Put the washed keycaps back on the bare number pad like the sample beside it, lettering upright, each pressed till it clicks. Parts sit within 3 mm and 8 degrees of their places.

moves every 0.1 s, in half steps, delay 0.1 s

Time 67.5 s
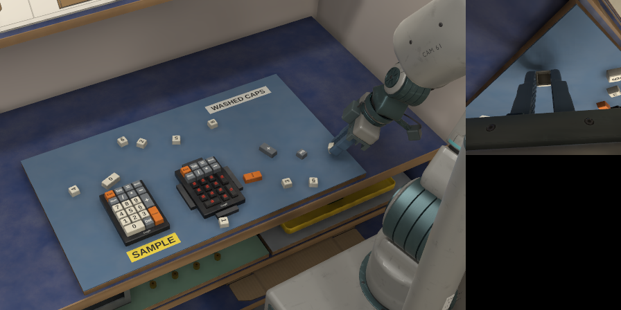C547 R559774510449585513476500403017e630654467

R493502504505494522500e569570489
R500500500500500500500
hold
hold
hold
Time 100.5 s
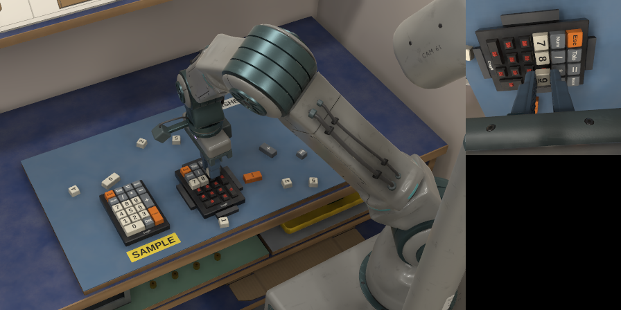C547 R496768487510599506452500587016e514651422

R500514503
R498514501
R500510500
R502506499500498500500
R500502500500498500510
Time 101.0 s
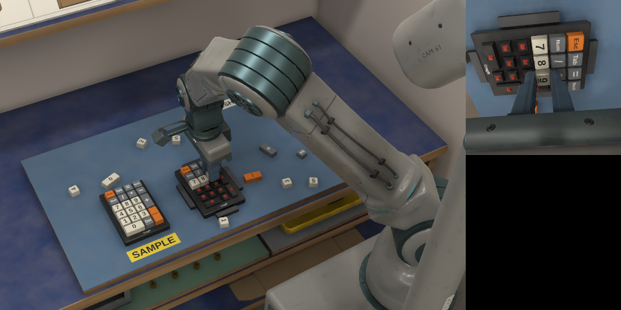C547 R496771487510599506451500587016e513652423

R500500500500500500506
hold
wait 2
R501492502
R500488500498500501500
R500490500493500511500
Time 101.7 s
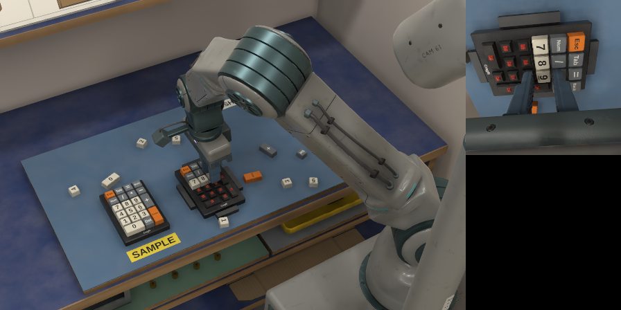C547 R496771487510599506451500587022e513652423

R500496500490500519478
R501498502492500515500
hold
hold
R500502500
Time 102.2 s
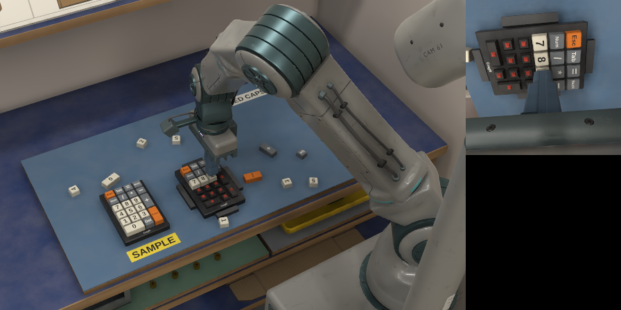C547 R496769487500600500451500587000e518648429

R501510502
R500518500
R500526500
R500528500
R500530500
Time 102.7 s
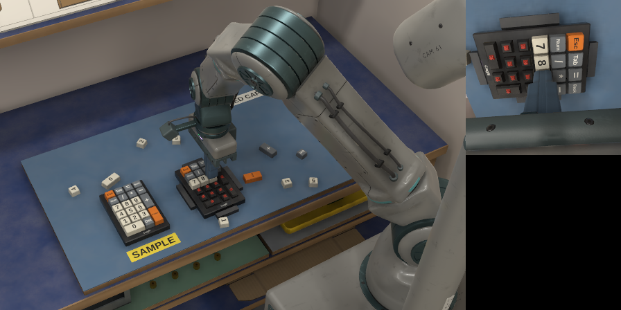C547 R496771487500600500451500587000e517649430

hold
hold
R500506500
R501484502
R509476508500496500500
R524476516501492502540
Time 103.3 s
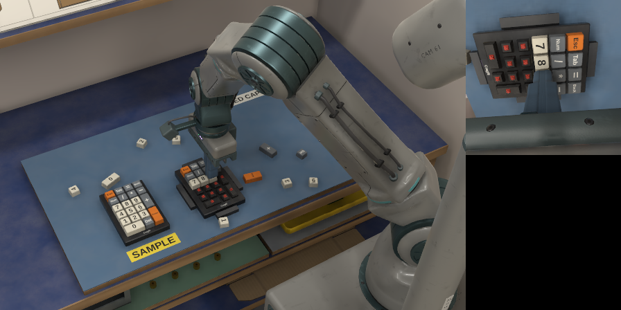C547 R496771487501600500451500587000e518649429

R545488535500486500540
R564496551500480500540
R578500562500478500517
R582500567500476500500e525496558
R580504564500476500500
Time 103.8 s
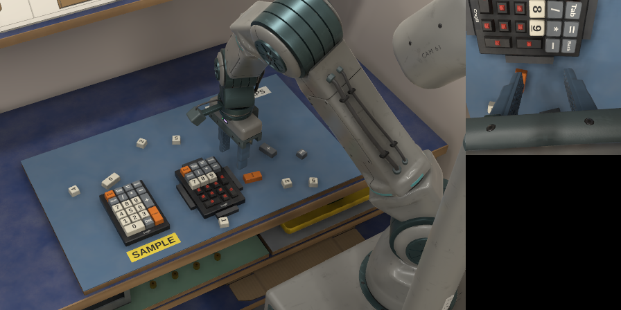C547 R509768497500600500439500579048e524645438

R572510557500476500500
R554516543500482500500
R533516527502490499500
R516510513502496499500
hold
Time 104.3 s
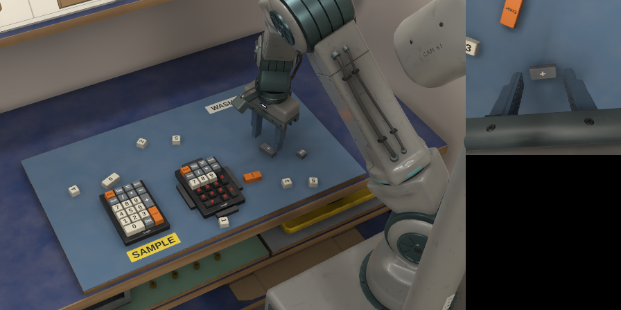C547 R525770510500600500426500568048e529646451

hold
hold
R499516498
R499530498500498500500
R500532500
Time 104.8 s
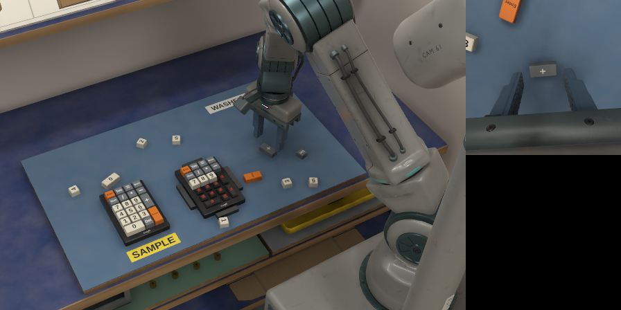C547 R525772510500600500426500567048e529647452

R500522500
R500512500
R499506498500500500460
R500502500500500500460
R500500500500500500464
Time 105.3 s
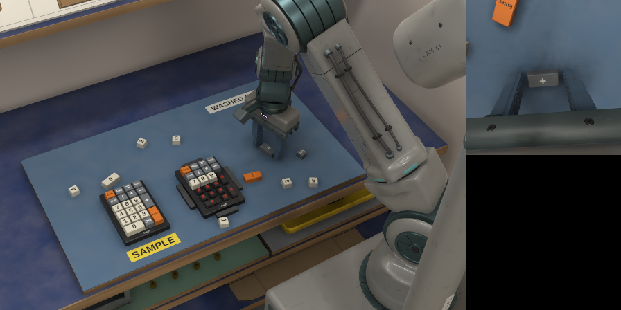C547 R525777510500600500425500567036e527649455

hold
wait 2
R500498500
R500482500
R502464499500498500500
R496456495500488500500
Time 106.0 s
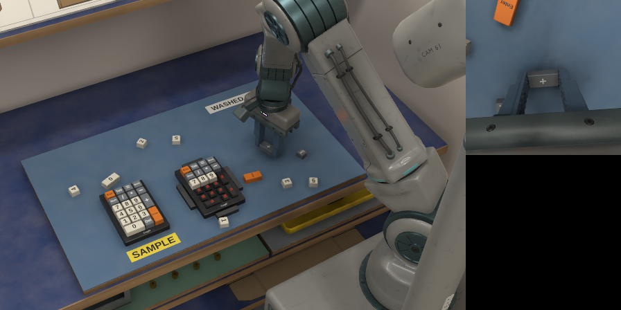C547 R525775510500600500425500566035e528649454

R492460491500472500500
R484470484500446500500
R478480477500422500500
R473490473502404499500
R468498472502398499500
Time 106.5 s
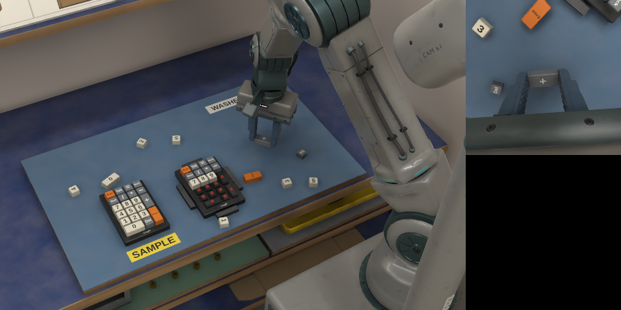C547 R521767506500600500404500527035e534642449

R469500469499396498500e513492497
R469500469499396498500
R469500469500396500500
R470500470500396500500
R470500470500396500500
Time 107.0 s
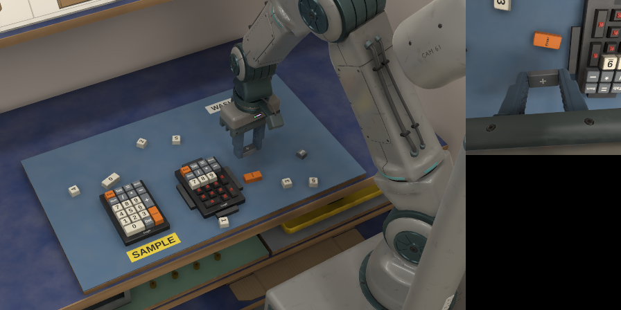C547 R513767498500600500422500437035e538640448

R468500472500396500500
R469500469501396502500
R470500470501398502500
R471500472500402500500
R473502473502410499500
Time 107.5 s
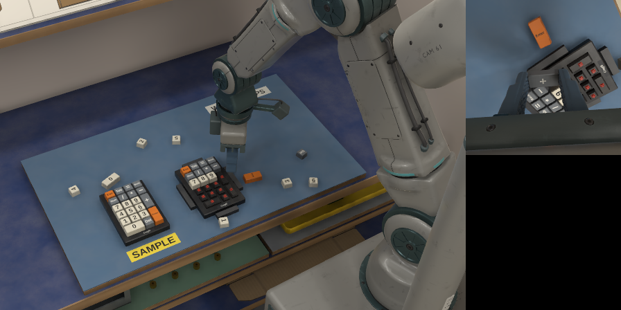C547 R505767491500600500506500400035e542638450

R479508481502432499500
R487512487500456500500
R495510494498480501500e491504502
R499504498e495502497
R500500500500500500500e497500497
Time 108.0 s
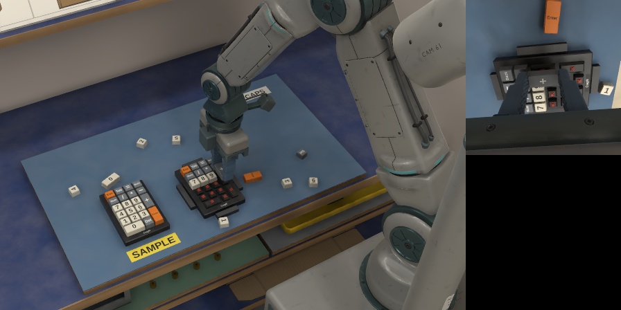C547 R501769487500600499548500413035e542639452

hold
hold
R500508500
R501514502
R501516502
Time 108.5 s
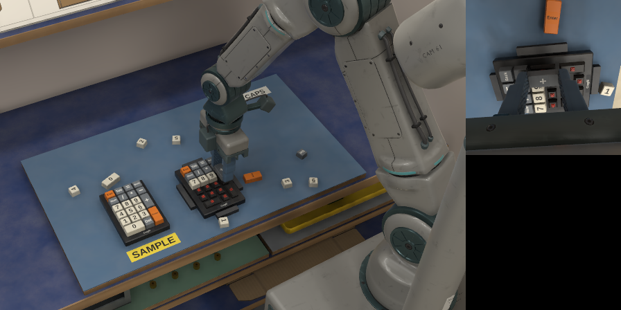C547 R501770487500600500548500413035e541640452

R503512500
hold
R500502500502500499510
R500502500500500500506
hold
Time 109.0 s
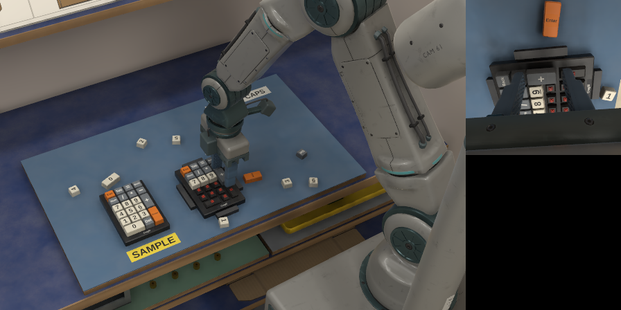C547 R502771487500600500548500413044e540641453

R501502502500500500500
R501500502
R500494500
R500490500
R500490500
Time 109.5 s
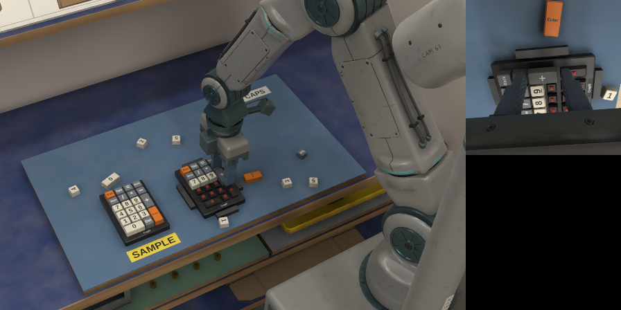C547 R501771487500600500548500413041e540640452

R500494500500500500460
R500498500500500500460
R500498500500500500464
hold
R500502500
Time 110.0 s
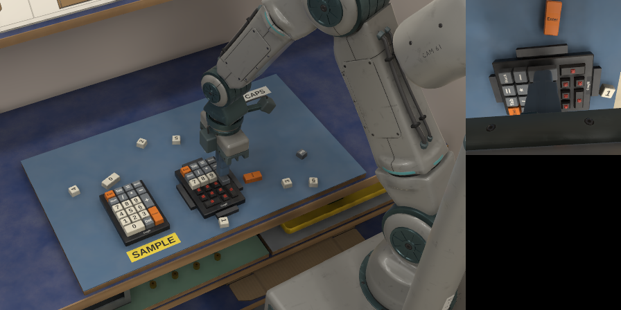C547 R501770487500600500548500413000e541640452

R500510500
R500518500
R500526500
R500530500
R500532500
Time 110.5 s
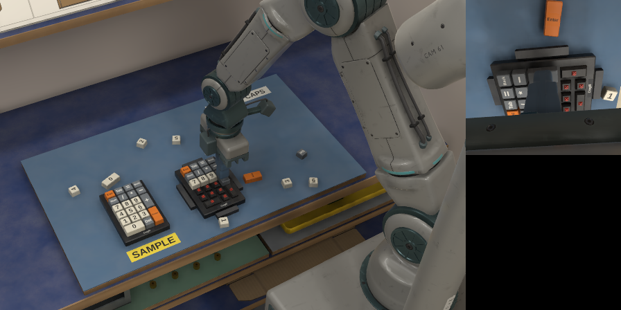C547 R501772487500600501548501413000e539641453

hold
hold
R500506500
R497484500
R483474499
R465476495500498500528
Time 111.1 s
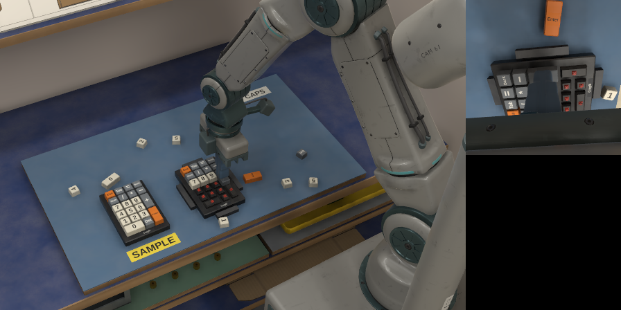C547 R501771487500600500548500413000e540640452

R431488492500496500500
R400496490500494500500
R380500488500494500500
R372500487500494500500
R369500487500494500500
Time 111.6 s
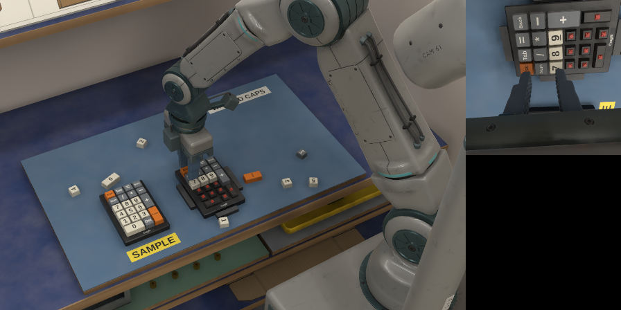C547 R481767485500600500552500414028e532645451

R371500486501494502500
R371500486500494503500
R372502487500494503500
R378506488500494500500e430576494
R386512489500496500500e434580490
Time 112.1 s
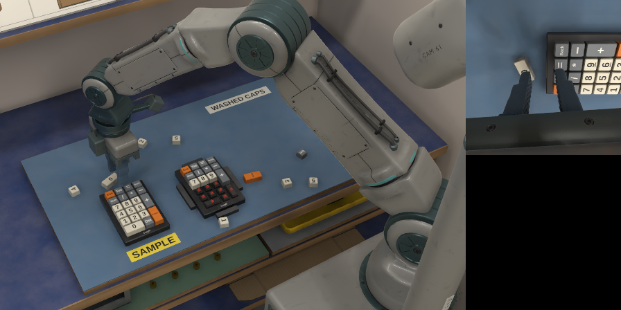C547 R447768482500600500556500417028e514660451

R414516491501496502500
R448516497
R479508500
hold
R500498500
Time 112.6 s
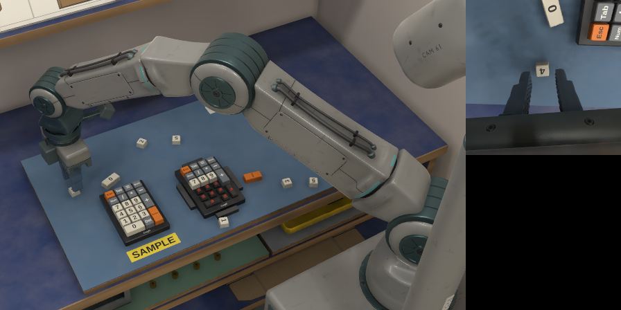C547 R428771479501600500559500419028e502675450

hold
R500502500
R501514502
R501528504
R501530504
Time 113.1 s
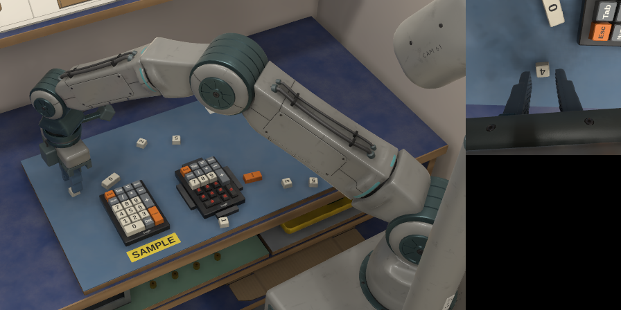C547 R428773480500600500559500419028e502675450

R501524502
R502512499
R500506500498500501472
hold
R501500502500500500500
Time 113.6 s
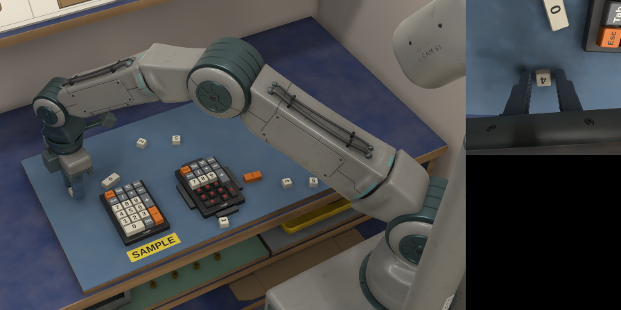C547 R428777480500600500559500419016e501677451

hold
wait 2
R500496500
R500482500
R502466499
R513458500500510500500
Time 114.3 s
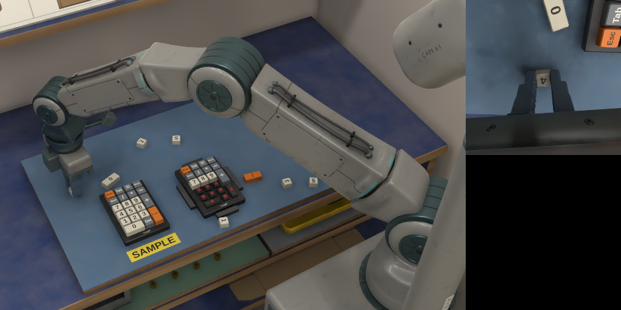C547 R428776480500600500559500419016e502677451

R530460498500524500500
R558468498500546500500
R586478496499566498500
R602488498497578500500
R608496498498584501500
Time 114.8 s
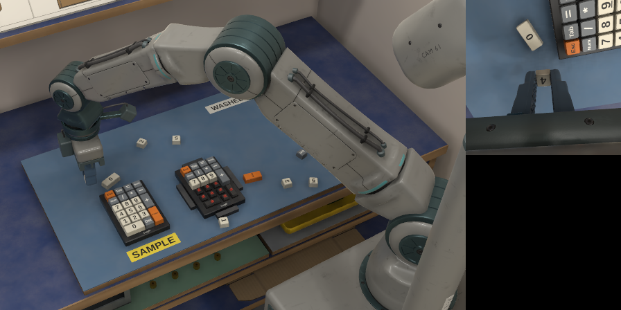C547 R440767479500600500531500405016e509663447

R610500497500586500500
R608500495499586498500
R608500495499586498500e538456468
R610500497499586498500e538460468
R605500495499582498500e536464475
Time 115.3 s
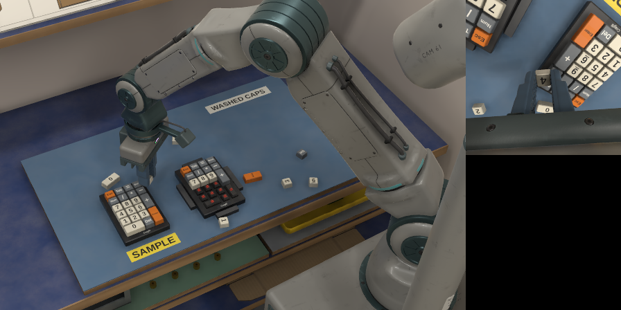C547 R468767479499600500455500411016e521648440

R595502498499574498500e533470480
R570510499500556500500
R543514498500534500500
R520510499500516500500
hold
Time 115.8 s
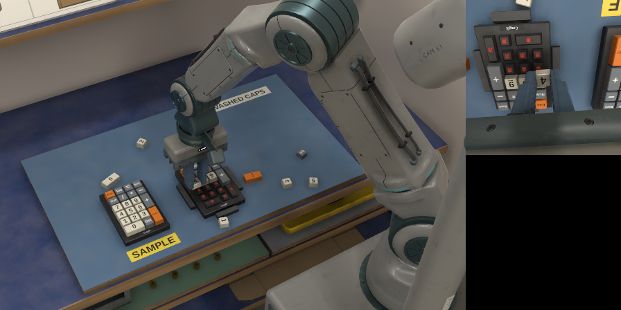C547 R489768478500600500414500449016e528642436

hold
hold
R500510500
R501518502
R501520502499498498500
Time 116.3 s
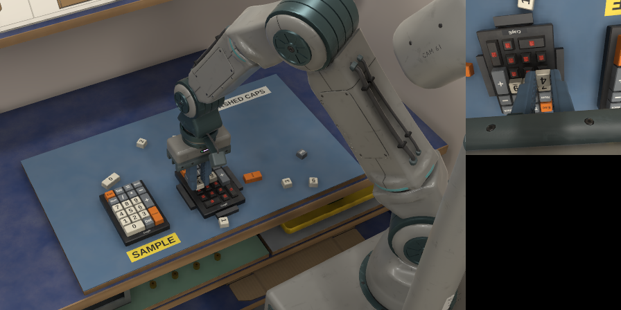C547 R490769478500600500413500451016e528642436

R500514500
R500508500500500500500
R500504500500500500510
R500502500500500500506
hold
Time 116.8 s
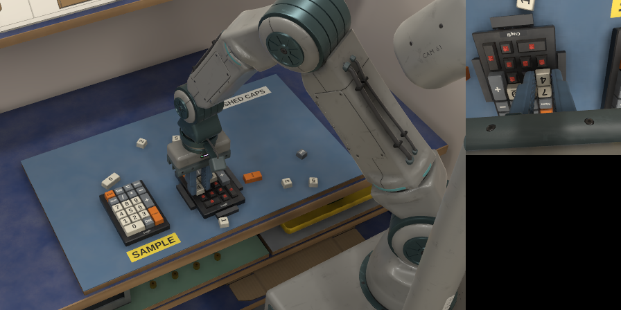C547 R490772478500600500413500451026e526644437

R500494500
R500484500
R500484500
R500492500501500502478
hold
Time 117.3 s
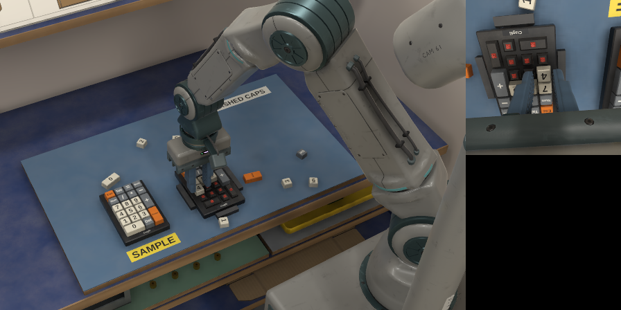C547 R490770478500600500413500451022e527643437

hold
hold
hold
R500508500
R500518500
R500528500
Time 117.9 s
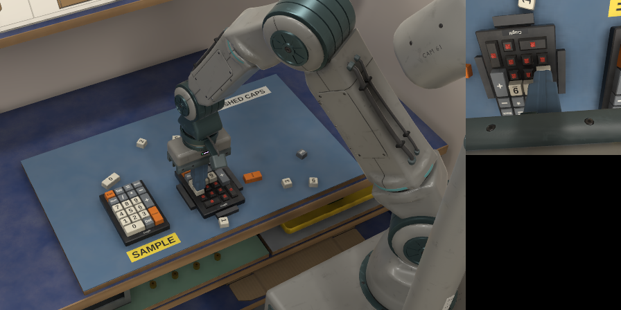C547 R490771478500600500413500451000e527643437

R500530500
R500532500499500498500
hold
hold
R500506500
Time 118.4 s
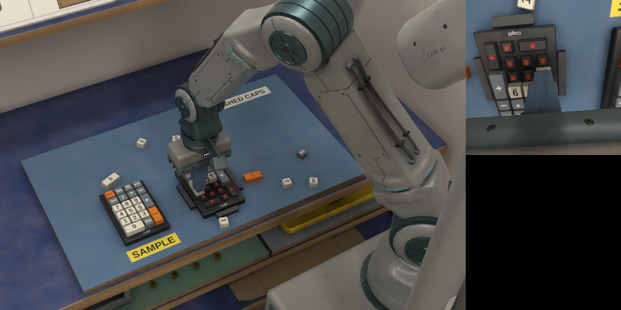C547 R490772478500600500413500451000e526643438

R500484503499498498500
R496474514500490500500
R492476530501476502528
R481488558500452500500
R471498584500432500500
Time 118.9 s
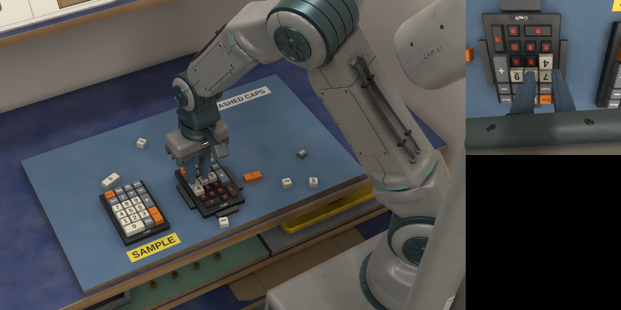C547 R489768482500600500420500440028e528642438

R465500602500418500500
R464500606502414499500
R465506605502414499500e486546574
R467512595501422502500e488550570
R477516572501442502500
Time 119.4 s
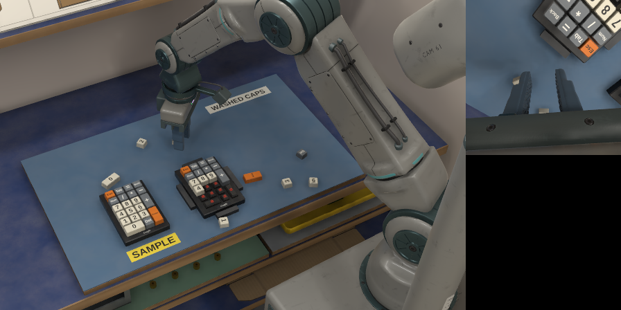C547 R480768509501600500481500402028e525652457

R485514544501464502500
R493508519501482502500
hold
hold
hold
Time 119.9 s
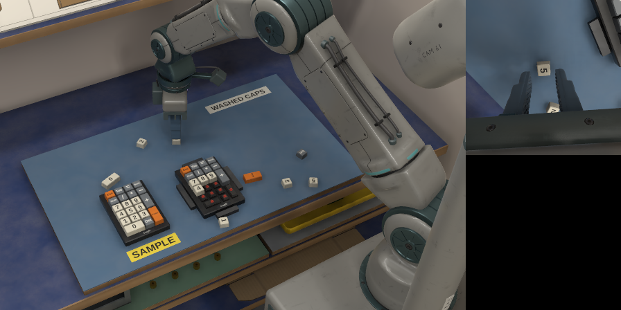C547 R477771517500600500505500400028e525658465

R500516500
R500530500
R502532499
R502524499
R503514500
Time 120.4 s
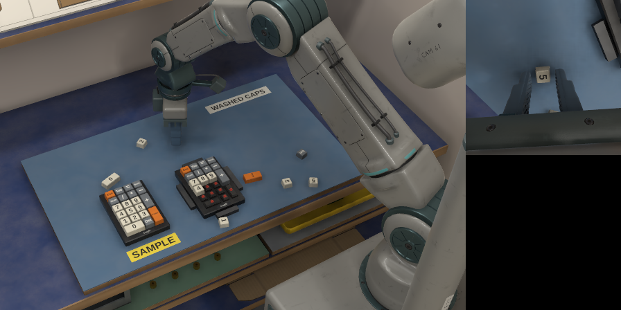C547 R477776517500600500504500400028e523660466

R500506503500500500472
hold
hold
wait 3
R502496499
R502482499
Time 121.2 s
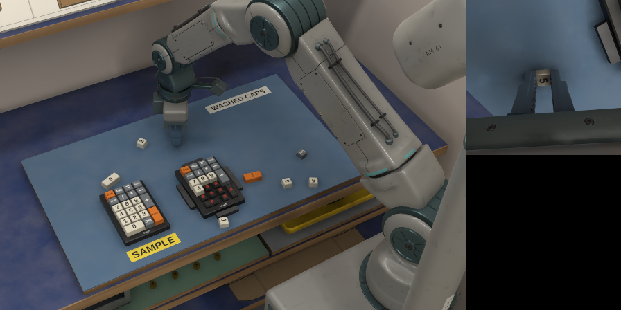C547 R477777517500600500504500400016e523662467

R502466499500502500500
R503458495500512500500
R505460488499526498500
R509470474499552498500
R515480462500576500500
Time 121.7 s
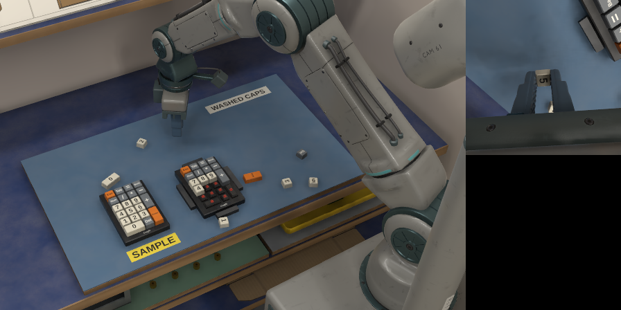C547 R478769515500600500491500400016e525657464

R520490455500590500500
R524496454498596501500
R524500454498600501500
R523500452500600500500e488484445
R521500451499600498500e487486443
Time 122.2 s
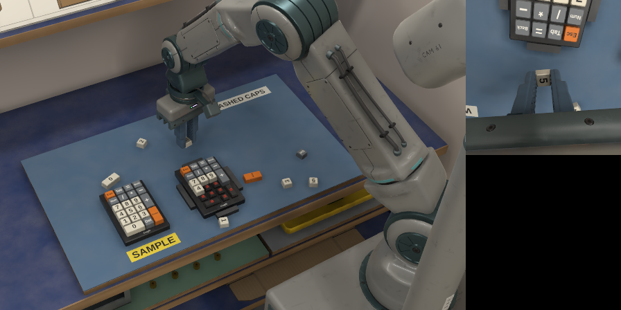C547 R483767504500600500419500441016e524650452

R521500454497600500500e489488447
R522500455498600501500
R523500452500600500500
R521500451500600500500
R523500452500598500500
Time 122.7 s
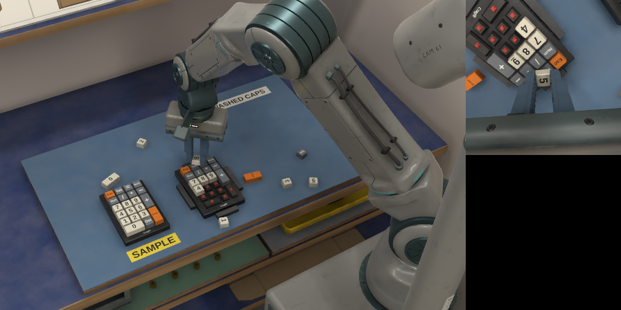C547 R489767491500600500404500528016e522647437

R521502456497594500500
R519502461497586500500
R514508470500566500500
R509512479500542500500
R505510491500518500500
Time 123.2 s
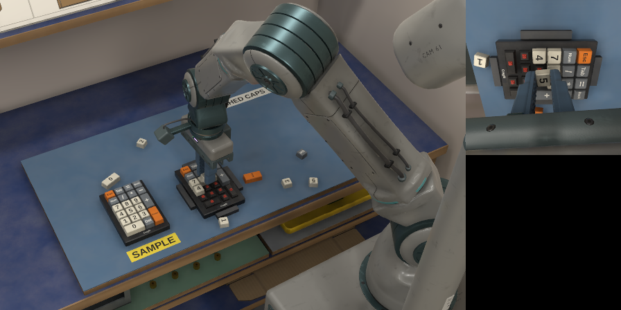C547 R494768481500600500447500585016e521645426

R502504499500506500500
hold
hold
R501508502
R501514502
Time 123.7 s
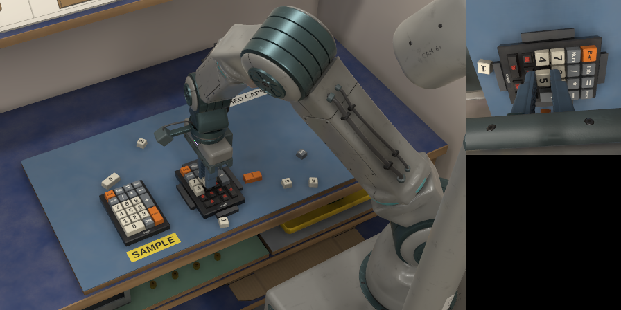C547 R494769480500600500452500588016e520646425

R500516500
R499512498
R500506500
R501502502500498500510
R501502502500500500506
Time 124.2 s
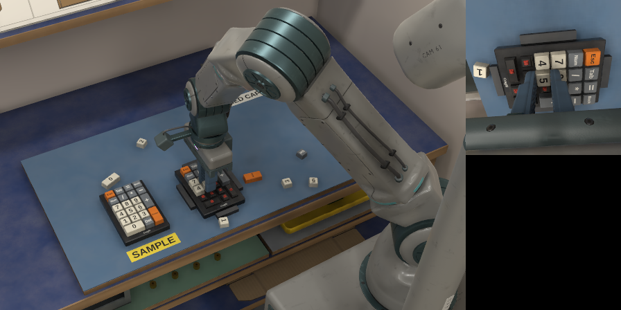C547 R494771480500600500451500587016e519647426

hold
hold
R500500500
R500494500
R500488500
R500488500
